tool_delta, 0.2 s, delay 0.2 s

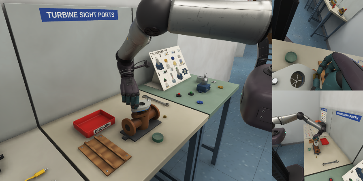R -15 370 656, -1 100 0, 24 0 -97, 5, tips 18 32 107, 18 59 109, 6 45 63, -10 42 56, -22 42 51. Base. Camera 505, -1 40 92, 100 1 0

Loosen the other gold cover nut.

R502502501499500380497t500501500i501499500m500500500r500500500l501499501 B500500500
